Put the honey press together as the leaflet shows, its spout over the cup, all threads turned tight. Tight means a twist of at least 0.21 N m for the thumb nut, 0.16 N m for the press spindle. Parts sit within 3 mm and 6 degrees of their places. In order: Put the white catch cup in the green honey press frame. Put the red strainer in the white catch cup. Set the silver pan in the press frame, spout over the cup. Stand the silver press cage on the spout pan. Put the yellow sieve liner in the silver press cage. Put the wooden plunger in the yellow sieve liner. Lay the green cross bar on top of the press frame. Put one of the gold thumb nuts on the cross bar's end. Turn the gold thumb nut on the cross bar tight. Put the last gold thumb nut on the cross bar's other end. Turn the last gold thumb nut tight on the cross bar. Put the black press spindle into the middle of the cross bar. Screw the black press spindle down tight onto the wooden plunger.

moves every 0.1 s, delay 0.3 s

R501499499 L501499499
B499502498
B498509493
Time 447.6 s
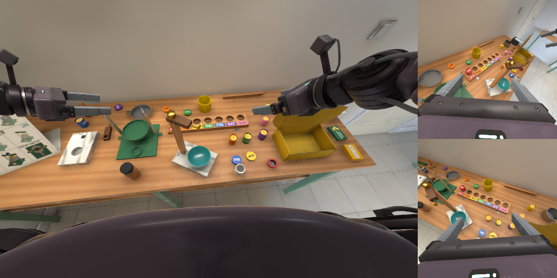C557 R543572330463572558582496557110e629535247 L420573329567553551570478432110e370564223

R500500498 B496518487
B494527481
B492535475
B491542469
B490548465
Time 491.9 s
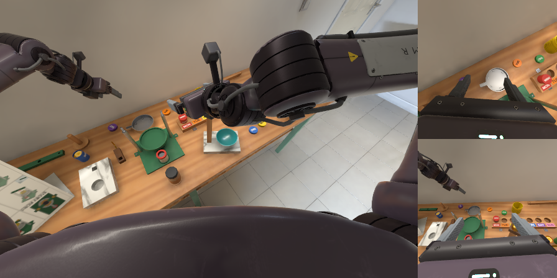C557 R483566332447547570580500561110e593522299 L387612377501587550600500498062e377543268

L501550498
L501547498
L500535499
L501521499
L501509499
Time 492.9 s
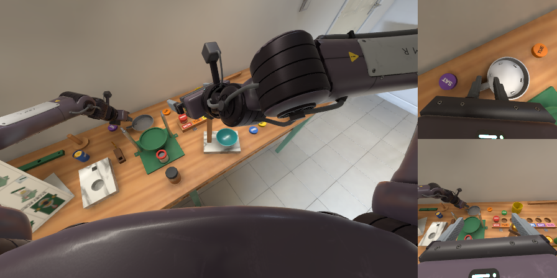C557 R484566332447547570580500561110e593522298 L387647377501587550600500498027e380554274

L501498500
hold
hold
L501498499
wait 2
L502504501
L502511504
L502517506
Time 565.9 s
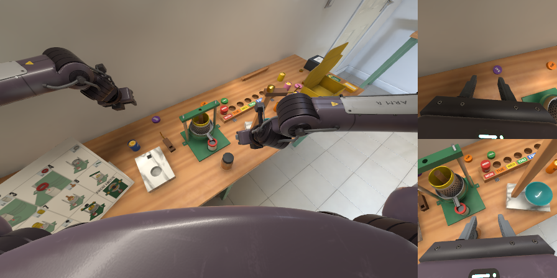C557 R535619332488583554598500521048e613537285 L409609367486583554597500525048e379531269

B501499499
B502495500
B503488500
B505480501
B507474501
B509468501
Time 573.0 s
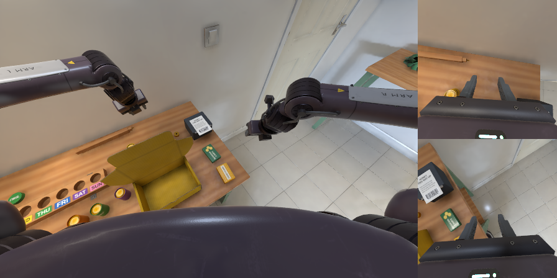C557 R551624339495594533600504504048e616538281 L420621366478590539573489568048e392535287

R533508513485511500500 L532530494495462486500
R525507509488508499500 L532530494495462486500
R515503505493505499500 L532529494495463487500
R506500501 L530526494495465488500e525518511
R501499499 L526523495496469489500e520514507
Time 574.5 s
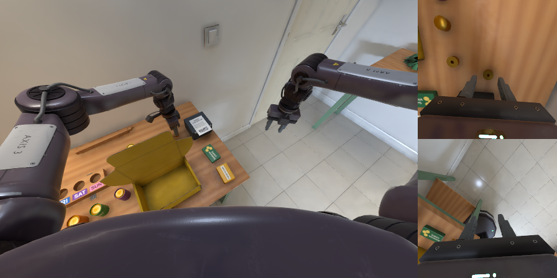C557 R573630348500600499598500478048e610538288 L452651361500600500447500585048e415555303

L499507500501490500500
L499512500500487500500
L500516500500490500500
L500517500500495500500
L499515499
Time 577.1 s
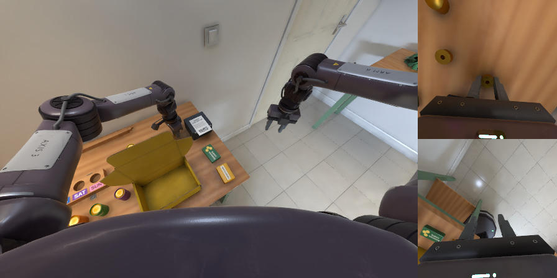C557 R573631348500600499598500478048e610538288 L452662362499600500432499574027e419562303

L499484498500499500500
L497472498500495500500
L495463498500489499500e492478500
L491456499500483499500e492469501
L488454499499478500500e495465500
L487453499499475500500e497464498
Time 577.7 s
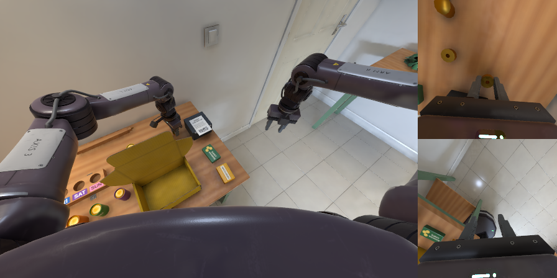C557 R573631348500600499598500478048e610538288 L451653362500600501428499570027e414555302

L487453500500475500500e499464497
L487453500500475500500e500464495
L487454499499475500500e503465494
L488457499499477500500e506468494
L490462499500480501500e507474495
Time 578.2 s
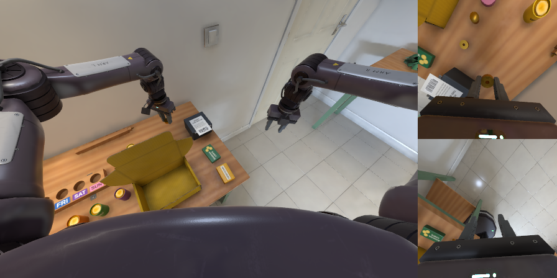C557 R573631348500600499598500478048e610538288 L445628363500600500406500533027e410535299

L493473499500486501500e506484497
L496484499500492500500e505493500
L497493499500496500500
hold
hold
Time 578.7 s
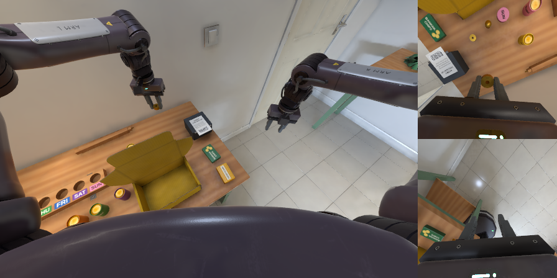C557 R573630348500600499598500478048e610538288 L440608363499600500400499497027e411522296

hold
R500499498
hold
B500500503
B500499510
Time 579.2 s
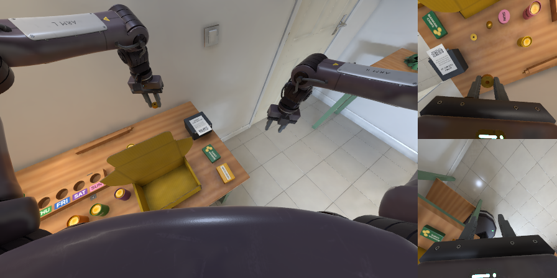C557 R573631348500600499598500478048e610538288 L440608363499600499400499495027e411522296

B500499522
B499499534
B498499545
B498499553
B498498561
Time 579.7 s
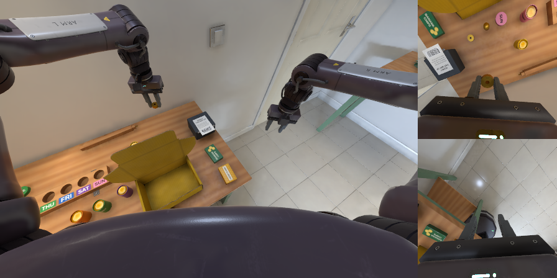C557 R573631348499600499598500478048e609538288 L440608363499600499400499495027e410522296

B497498567
B497498572
B497498575
B497497577
B497498576
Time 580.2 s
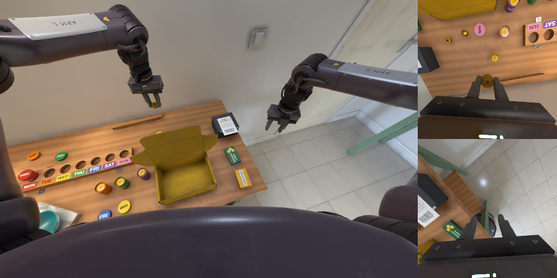C557 R573631348500600499598500478048e610538288 L440608363499600499400499495027e410522296

B497498573
B497498568
B498498562
B498498555
B498499546
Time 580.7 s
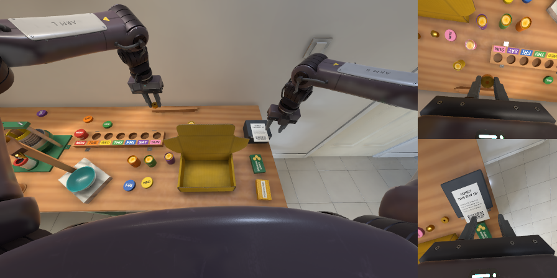C557 R573631348500600499598500478048e610538288 L440608363499600499400499495027e411522296

B499499536
B499499525
B499500514
hold
hold
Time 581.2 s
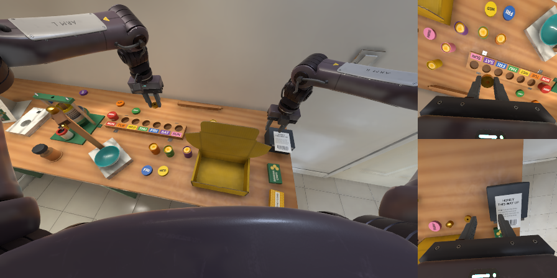C557 R573630348500600499598500478048e611538288 L440608363499600500400499495027e411522296

hold
hold
hold
R493500496 L499494499504500500500
R485501492 L499488500508500500500
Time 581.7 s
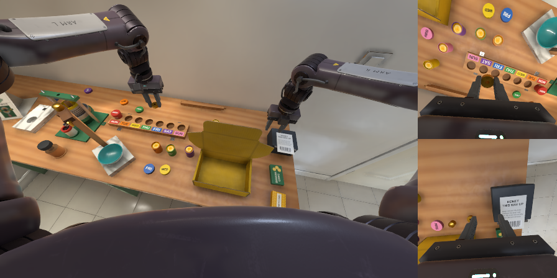C557 R573631348500600499598500478048e610538288 L440608363499600499400499495027e411522296

R474503486 L498482501513500500500
R465507482501499500500 L499478502516500500500
R462516481 L499476503517500500500
R465525483 L499476503517500500500
R475533487500499500500 L500476504516500500500
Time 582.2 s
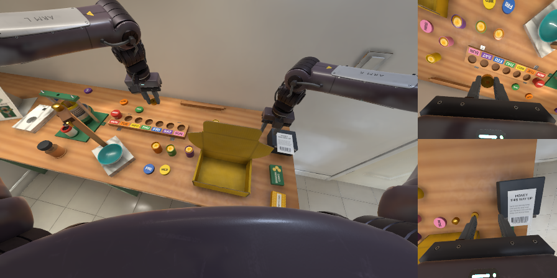C557 R563633343500600500598500479048e609539290 L440601364499598517400500495027e402519289

R485537492e486514514 L501476504516500500500e486495484
R494530496 L501475503517500500500
R499518498 L500475502517500501500
R500508498 L500474501517500501500
L500474502517500500500
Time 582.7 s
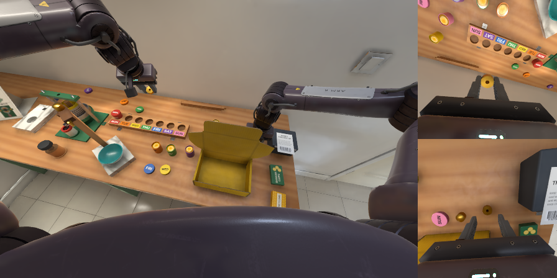C557 R551650337500600500598500480048e603545296 L440588367498588548400501495027e392517278

L500474502517500500500
L500474502517500500500e491501487
L500474502517500500500
L500475501516500501500
L500479500513500501500
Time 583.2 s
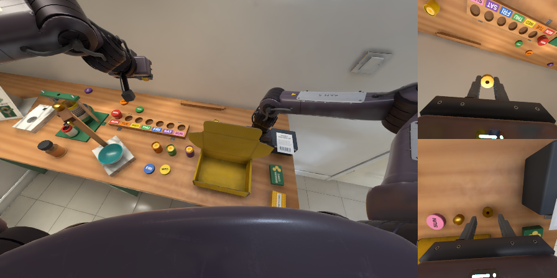C557 R551652338500600500598500480048e602547297 L440574369498568573400502495027e385518270

L501484500510500500500
L501491500
L501497499502501500500
hold
L500500498500500500500
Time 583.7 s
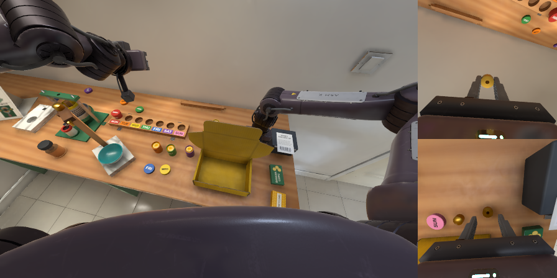C557 R551652338500600500598500480048e603547297 L440564370497551586400502495027e381520266

hold
L500499499
R501501499500503500500
R501503499500508500500
R501506500500514500500
R501509500500517500500
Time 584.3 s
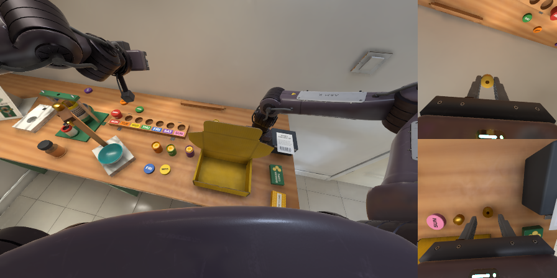C557 R551652338500600500598500479048e602547297 L440564370497550586400502496027e381520266

R500514499501513500500
R500518498501508500500
R500516499
R501511499500501500460
R501506499500500500460
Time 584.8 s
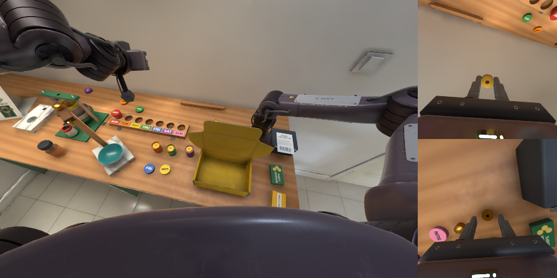C557 R551658338500600500590500457048e602552297 L440564370497550586400502496027e381520266

R500501499500500500460
R500499499500500500460
R500499499500499500471
hold
hold
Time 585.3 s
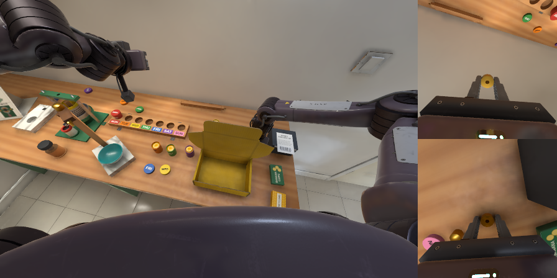C557 R552662338500600500589500455028e601553298 L440564370497550586400502496027e381520265

hold
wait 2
R500492499
R500483499
R500471499500498500500e503485499
R498463501500495500500e502479499
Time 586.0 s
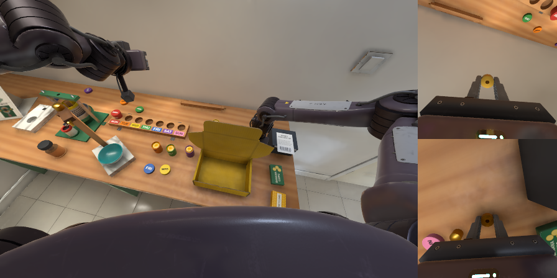C557 R551661338500600500590500456027e601553298 L440564370497550586400502496027e381520265

R489464513500489500500e489482508
R479471524500483500500
R473477532500480499500
R472480534500480499500
R471480534500480500500
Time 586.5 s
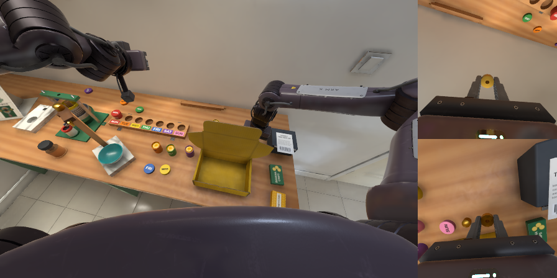C557 R547644344500600500596501471027e598544300 L440564370497550586400502496027e381520266

R472480533501480500500
R474481531501481500500
R477484527501483500500
R484488520500488500500
R491492512500493500500
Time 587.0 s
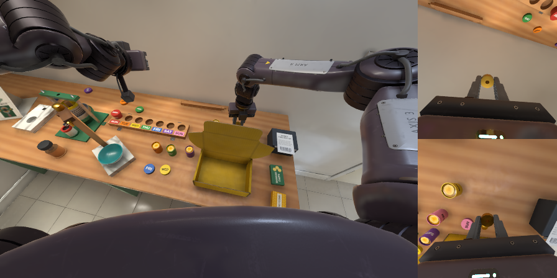C557 R531634362500600500600500509027e577539310 L440564369497550586400502496027e381520265

R497496505
hold
hold
hold
hold
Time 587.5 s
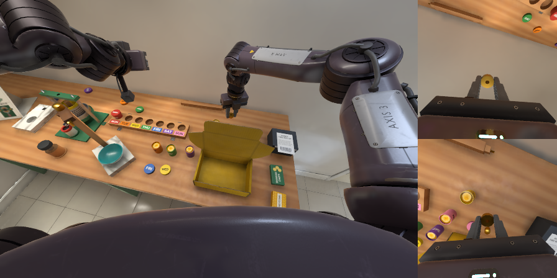C557 R526630369501600500598499521027e568538312 L440564369498550586400502496027e381520265

hold
hold
R501500498
hold
hold
hold
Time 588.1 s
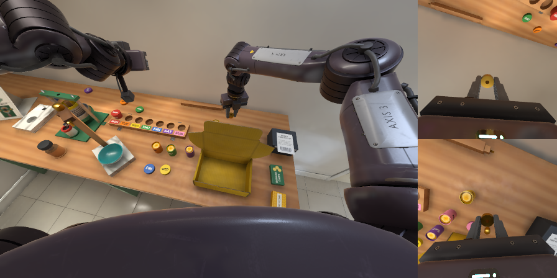C557 R526631369500600500598499521027e568538312 L440564369498550586400502496027e381520265

B500501500
B501505500
R501499498 B503511500
B505518500
R498499499500499500500 B506524501
R497499499 B507529501
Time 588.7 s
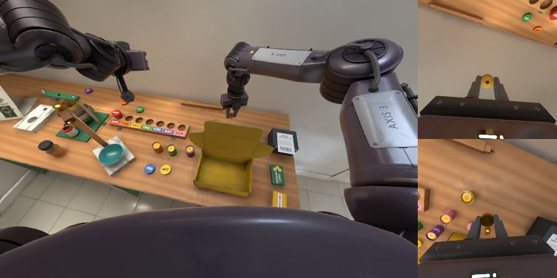C557 R526631369500600500598500521027e567538312 L440564369497550586400502496027e380520266

B509534501
B510539501
B511543501
B512547501
B514550502
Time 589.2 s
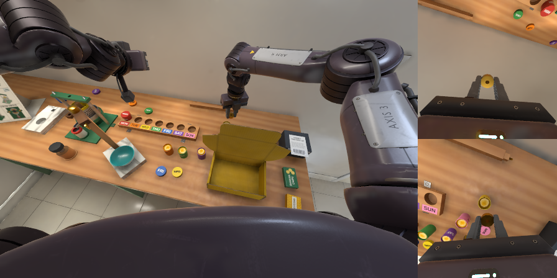C557 R526631369500600500598500522027e568538312 L440564370497550586400502496027e381520265

B514553502
B515556502
B515559501
B516561501
B516562502
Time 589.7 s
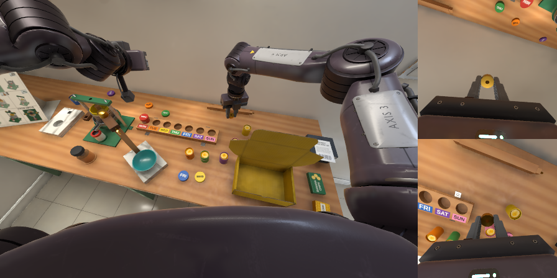C557 R526631369500600500598500522027e568538312 L440564369497550586400502496027e381520265

B516562502
B516562502
B516561502
B515560502
B515558501
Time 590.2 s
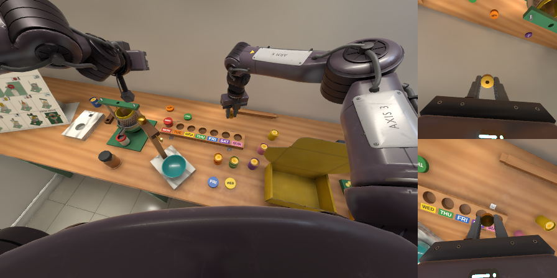C557 R526631369500600500598500522027e569538311 L440564369498550586400502496027e381520265

B515557501
B514554502
B513551502
B512546501
B511542501
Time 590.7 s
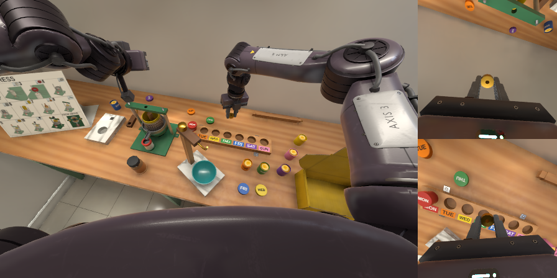C557 R526631369500600500598500522027e569538311 L440564369498550586400502496027e382520265

B510538501
B509533501
B507528501
B506523500
B505517500
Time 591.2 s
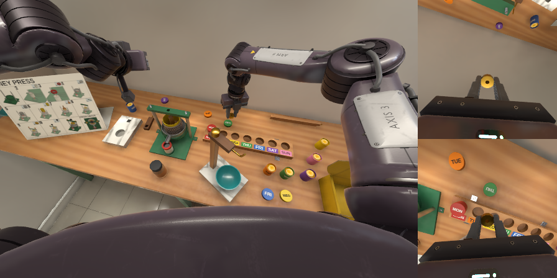C557 R527631369500600500598500522027e570538311 L441564369498550586400502496027e382520265

B503511500
hold
hold
hold
hold
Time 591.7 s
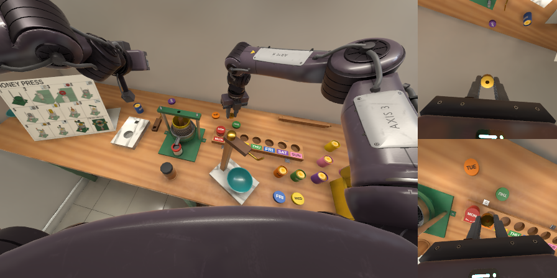C557 R527631369500600500598500522027e570538311 L441564369498550586400502496027e383520265

hold
hold
hold
hold
hold
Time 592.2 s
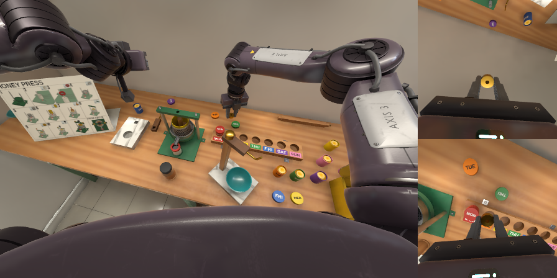C557 R526631369500600500598500522027e569538312 L440564369497550586400502496027e381520265

L502504498496500500500
L502511498492500500500
L503518498488500500500
L503523497485500500500
L503524496483500500500
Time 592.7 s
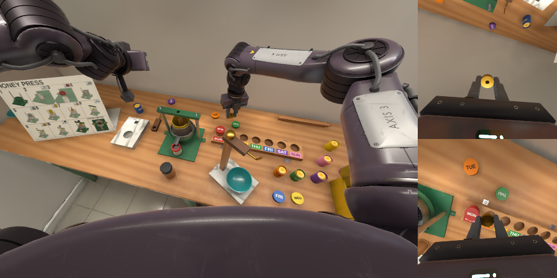C557 R526631369500600500598500522027e569538312 L440567369498556583400502496027e382520267

L503524496483501500500e515494517
L503524496483501500500
L502523495484500500500
L502523495484500500500
L503523496483500500500
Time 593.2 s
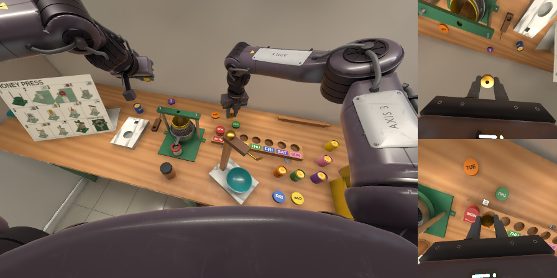C557 R526631369500600500598500522027e569538311 L441580368498579562400501496027e389517274

L503523496483500500500
L502522495483500500500
L502522495484500500500e525502522
L503522495484501500500
L502521495484501501500
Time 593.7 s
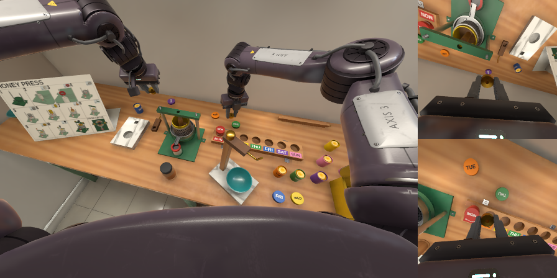C557 R526631369500600500598500522027e569538311 L442594366499594533400500496027e398518285

L502520495484500500500
L502517495487500500500
L502512496491500500500e525505515
L501505497495500500500e518501509
hold
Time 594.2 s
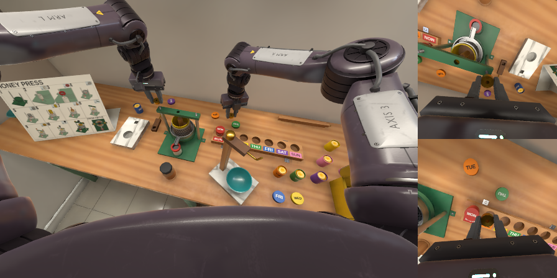C557 R526631369500600500598500522027e569537311 L443605364499600504400499497027e411522295

hold
hold
L500502499
L500505500
L500506500
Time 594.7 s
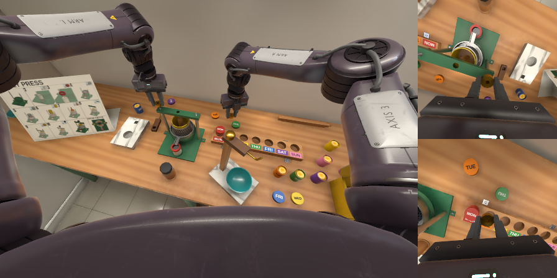C557 R526631369500600500598500522027e569538311 L443607364499600500400499497027e414521297

L500507499
L500507498
L500506498
hold
hold
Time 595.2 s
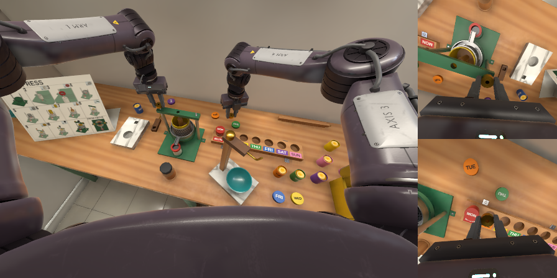C557 R526631369500600500598500522027e569538311 L443611365499600500400499497027e414523298

hold
L500499498501504500500
L500499498501522500500
L500499498500542500500
L500499498500551500500e512489501
L501499498500553500500e511491501
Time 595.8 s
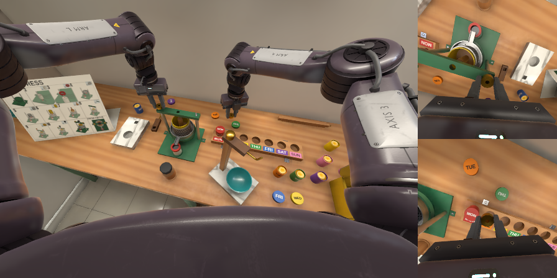C557 R526631369500600500598500522027e569538311 L443611365499600500400499504027e413523297

L501499498500553500500e507498502
L500499498500553500500e505503504
L500499498500553501500e504504504
L500499498500552501500
L500499498500552500500e505502503
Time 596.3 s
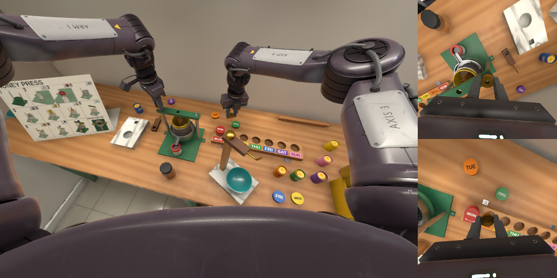C557 R526631369500600500598500522027e569537311 L443611365500600500448500585027e415519296

L500499498500553501500e503506504
L500499498500553501500
L500499498500553500500e505502503
L500499498500552500500e503505503
L500499498499552500500
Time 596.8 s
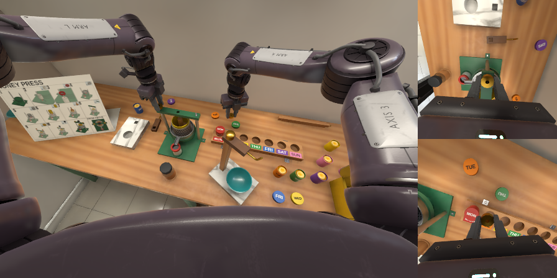C557 R526631369500600500598500522027e569538311 L443611364499600500544500590027e415519296

L500499498499553500500e505503503
L500499498500553501500e503506504
L500499498500553501500
L500499498500553500500e505502503
L500499498500553500500e502507504
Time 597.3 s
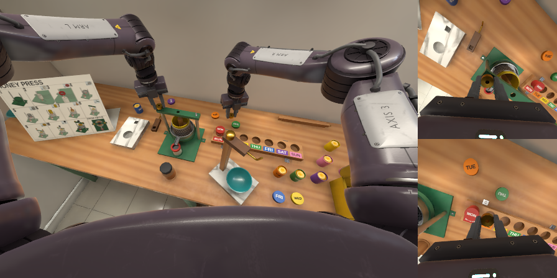C557 R526631369500600500598500522027e569537311 L443611364500600500599500511027e415520296

L499499498500553501500
L499499498500553501500e505502503
L499499498500552501500
L500499498500552500500e506502504
L500499498500553501500e505503504
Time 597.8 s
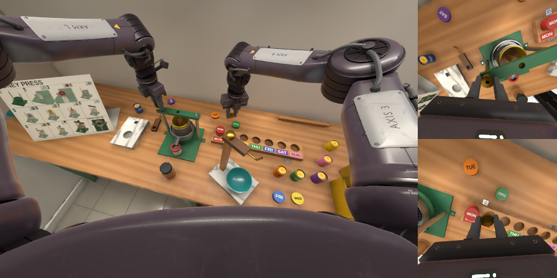C557 R526631369500600500598500522027e569537311 L443611364500600500562500421027e415519296

L500499498500553501500
L500499498499549500500
L500499498500531500500
hold
hold
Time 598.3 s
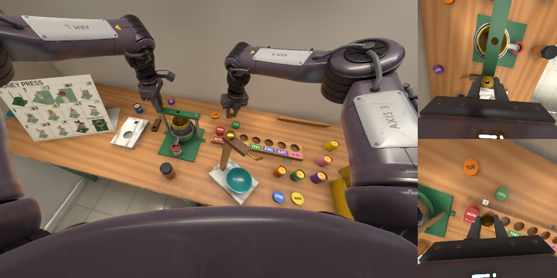C557 R526631369500600500598500522027e569538311 L443612364500600500467500405027e417517296

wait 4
L500499497
hold
hold
L500499497500501500510
hold
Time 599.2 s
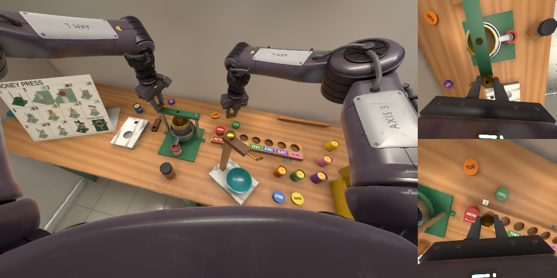C557 R526631368500600500598500522027e569538311 L443612364500600500451500413027e417517295

hold
hold
hold
hold
L500500499500488500500
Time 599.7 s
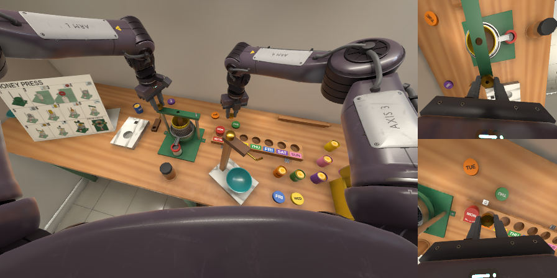C557 R526631368500600500598500522027e569538311 L443612364500600500450500413037e416517295

L501500499500467500500
L500500499500453500500
L500499499500449500500
L500499498500449500500
L500499498500449500500
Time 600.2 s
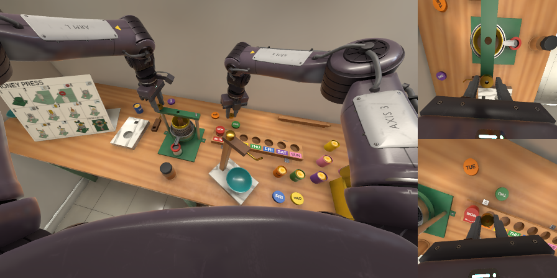C557 R526631369500600500598500522027e569538311 L443612364500600500491500400037e415520296

L500499498500449500500
L500500498500449500500e503506503
L500500498501449500500e505499502
L501499498501449500500
L501498498500449500500e505502503
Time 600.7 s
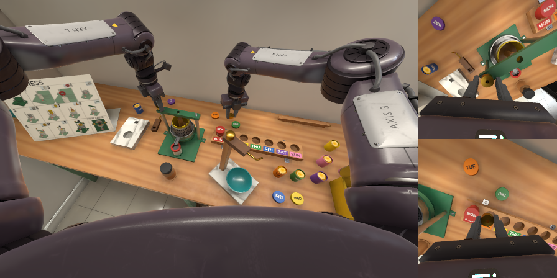C557 R526631369500600500598500522027e569538311 L443612364500600500578500437037e413525297

L500499498500449500500
L500499499500449500500e506501503
L500500498500448500500
L501499499500449500500e506501503
L500500498500449500500e506500503
